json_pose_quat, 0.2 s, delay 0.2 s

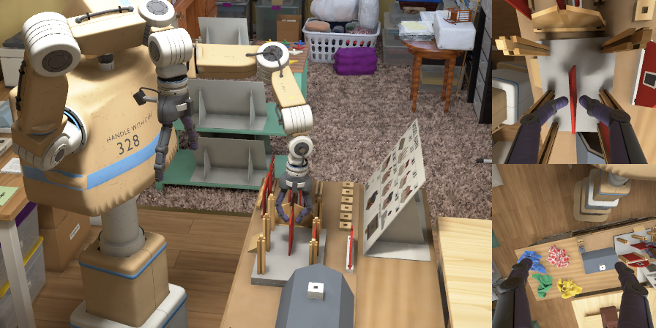R 336 -234 535, 0 0 -100, 0 100 0, 126, tips 0 -74 146, 0 74 147. L 413 251 132, -6 -2 -100, 96 26 -6, 16, tips 0 16 146, 0 -16 146. Base. Camera 983 -1337 1181, -36 81 -46, 92 40 -1
{"right": {"position": [0.336, -0.234, 0.535], "rotation": [0.000, 0.000, -1.000, 0.000], "gripper": 0.126, "thumb": [0.000, -0.074, 0.146], "index": [0.000, 0.074, 0.147]}, "left": {"position": [0.413, 0.251, 0.132], "rotation": [0.017, -0.610, -0.792, 0.027], "gripper": 0.016, "thumb": [0.000, 0.016, 0.146], "index": [0.000, -0.016, 0.146]}, "base": [0.000, 0.000, 0.000]}

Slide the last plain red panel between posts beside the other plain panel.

{"left": {"position": [0.412, 0.251, 0.129], "rotation": [0.016, -0.610, -0.792, 0.023], "gripper": 0.009, "thumb": [0.000, 0.010, 0.146], "index": [0.000, -0.011, 0.146]}}
